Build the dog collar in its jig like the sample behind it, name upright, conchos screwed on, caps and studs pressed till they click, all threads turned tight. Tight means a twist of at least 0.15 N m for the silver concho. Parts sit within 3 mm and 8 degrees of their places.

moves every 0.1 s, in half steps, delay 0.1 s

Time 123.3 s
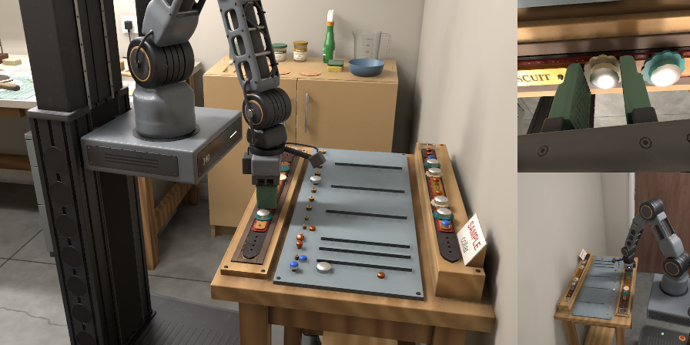C524 R502626494500600500502500400030e475501521

R500500500500380500500
R500500500500380500500
R500500500500382500500
R500498500500382500500
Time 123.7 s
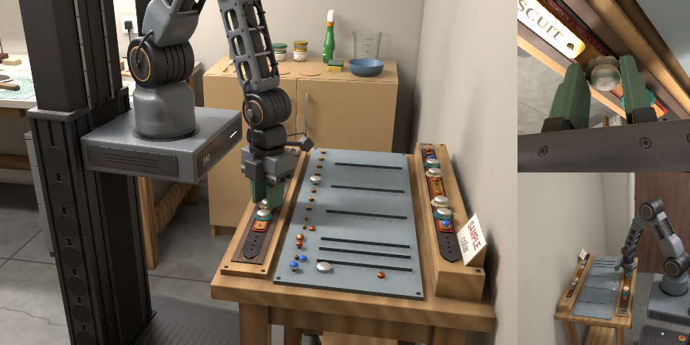C524 R502626494500600500580500440030e475501521

R500498500500380500500
R500500500500382500500
R500500498500382500500
R502500498500382500500
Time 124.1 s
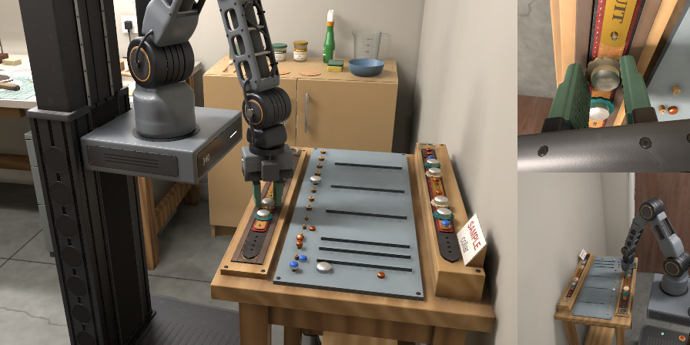C524 R502626494500600500597500525030e475500521

R500500500500390500484
R500500500500430500500
R500500500500476500500
R500500500500496500500
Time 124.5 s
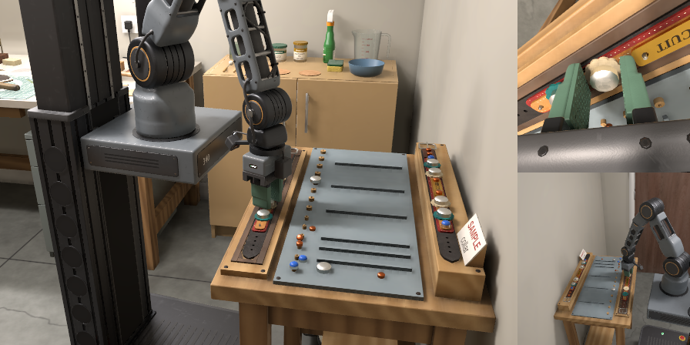C524 R502626494500600500555500583030e475501521

hold
hold
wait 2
R500500500500542500500
R500500500500584500500
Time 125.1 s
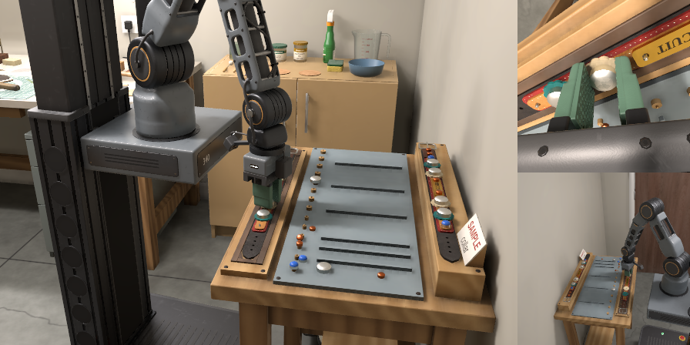C524 R502626494500600500554500584023e475501521

R500500500500598500500
R500500500500600500500
R500500500500600500500
R500502500500600500500
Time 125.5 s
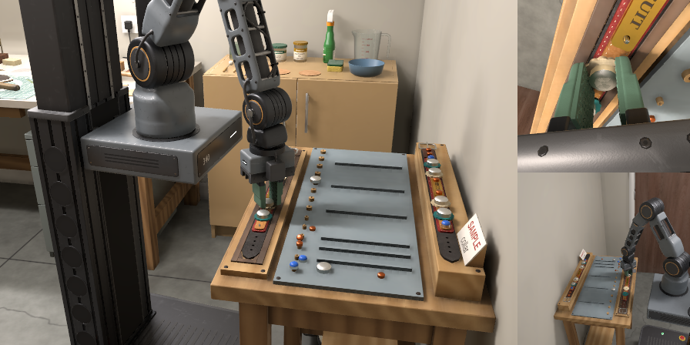C524 R502626494500600500595500531023e475501521

R500502500500600500500
R500502500500598500500
R498502500500586500500
R498502500500574500500
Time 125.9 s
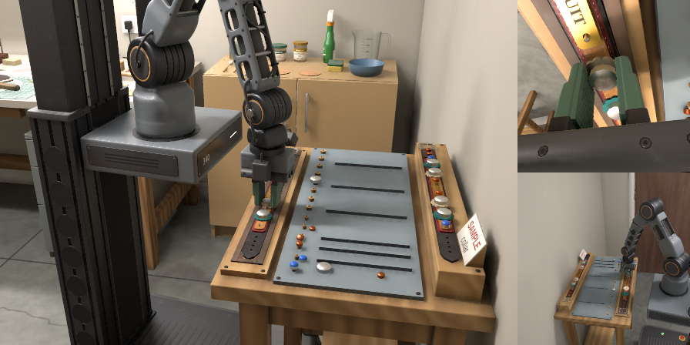C524 R502626494500600500591499458023e475501521

R500502500502570500500
R500502500502566500500
R500502500500542500500
hold
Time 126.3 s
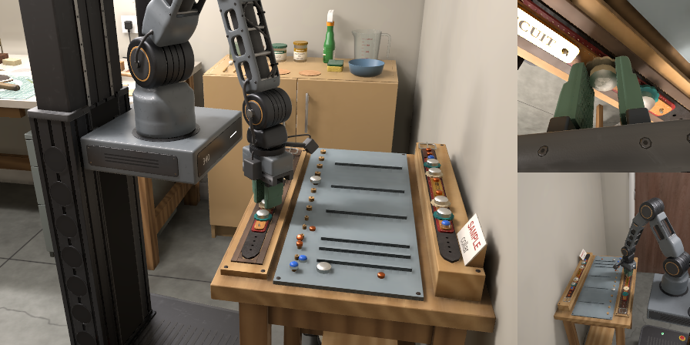C524 R502626494501600500558500418024e475501521

hold
hold
R498502500500502500510
R498502500500502500507
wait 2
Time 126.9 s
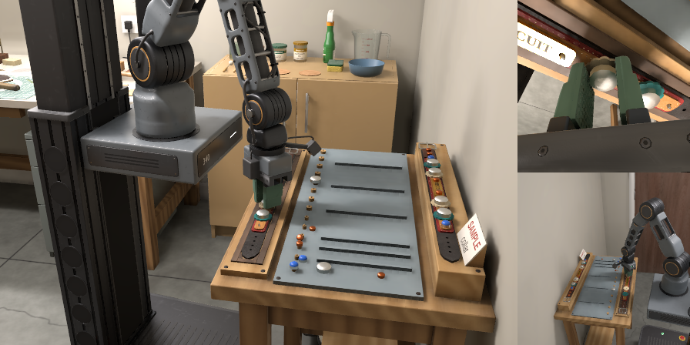C524 R502626494501600500552499415023e475501521

hold
hold
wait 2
R500486500
R505474503500496500506
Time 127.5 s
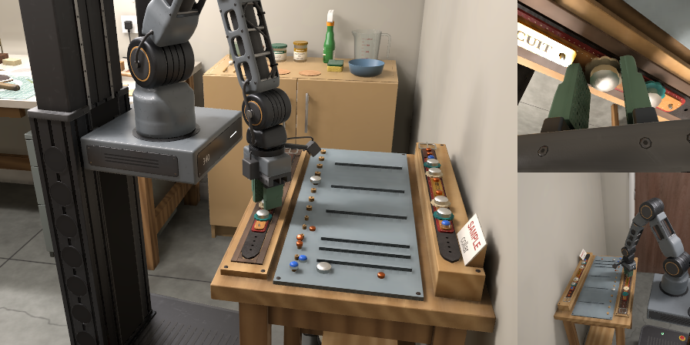C524 R502626494501600500552500414030e475501521

R517470518500472500500
R530476534500444502500
R542486548500422502500
R551496557500408500500
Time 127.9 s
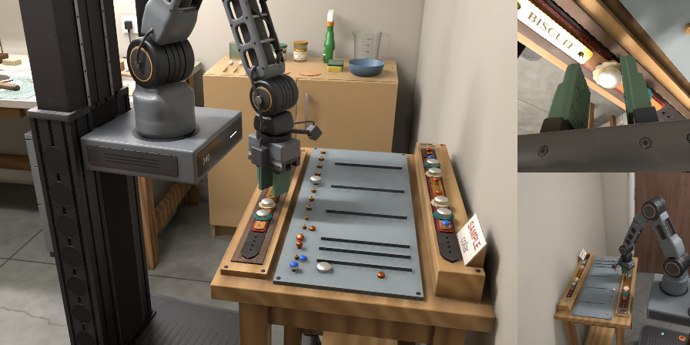C524 R505621498500600500569500427031e473498526

R554500561502404500500
R554500561502402500500
R552500561502402500500
R552500561500402500500
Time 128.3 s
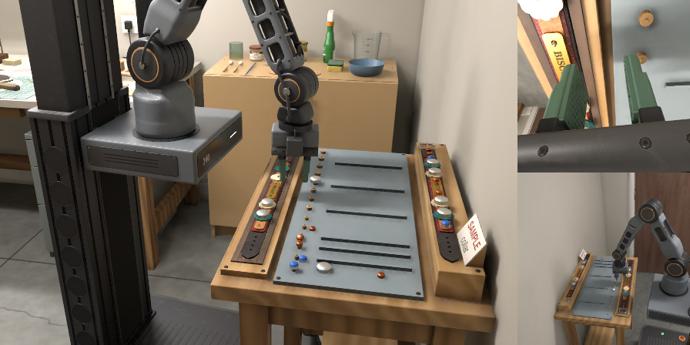C524 R518620512500600500600500500036e478498532

R549502557500404498500
R544504550502406500500
R534510537502414500500
R522516525502430500500
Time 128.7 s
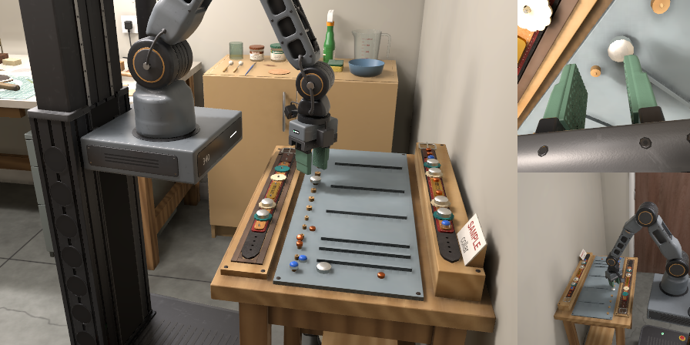C524 R528621524499600500575501566036e484500538

R510512513500460500500
hold
hold
hold
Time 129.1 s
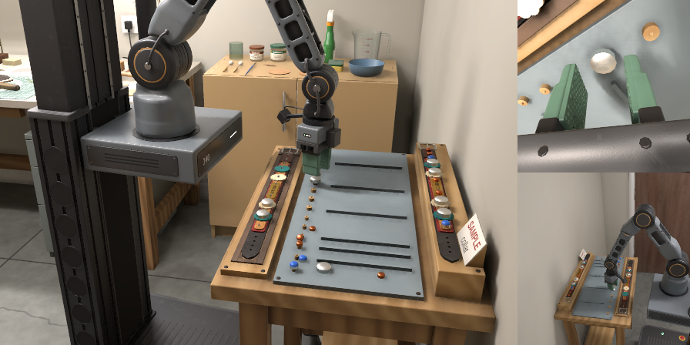C524 R530623526500600500557501582036e487501539

hold
R500512500
R500526500500498498500
R500528500
R498520500502500500500
